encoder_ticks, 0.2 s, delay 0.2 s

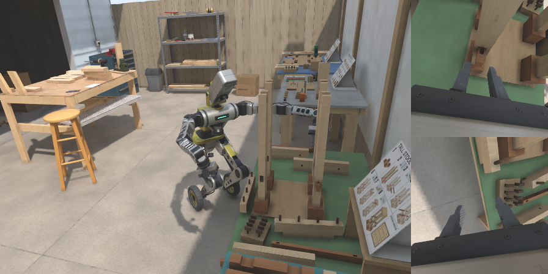R joints 84 36 -56 35 -97 92 -140, 623 -361 239, 21 35 -91, 65 65 40, 59. L joints 92 43 -84 37 119 -71 -56, 660 361 278, 46 -48 -75, -72 -69 0, 33. Torso joints 91. Base. Camera 1822 -1001 1107, -82 41 -40, 47 88 -7
2999,2460,1413,2442,946,3089,458,59,3100,2536,1090,2470,3397,1241,1410,33,91,0,0,2048

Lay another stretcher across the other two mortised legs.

2994,2461,1413,2444,947,3086,458,59,3100,2535,1077,2469,3409,1246,1405,33,99,0,0,2048
